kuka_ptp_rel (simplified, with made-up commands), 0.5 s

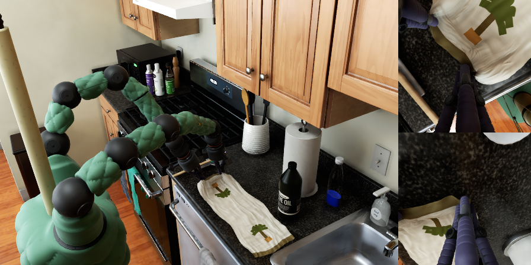R joints -20 73 11 47 -29 49 -89, 694 88 50, 17 2 -98, 80 58 15, 6. L joints -5 30 42 86 -99 16 86, 590 89 51, 43 -7 -90, -18 -98 -1, 3. Torso joints 372. Camera -7 -1103 1027, 39 78 -49, 88 -48 -5

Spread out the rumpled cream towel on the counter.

R: PTP_REL {A1 -0.92, A2 4.37, A3 -0.82, A4 -3.49, A5 0.55, A6 -0.75, A7 0.47}
R: GRIP(7.4)
L: PTP_REL {A1 3.25, A2 -0.80, A3 4.71, A4 -3.68, A5 -5.53, A6 -0.54, A7 2.39}
L: GRIP(0.3)
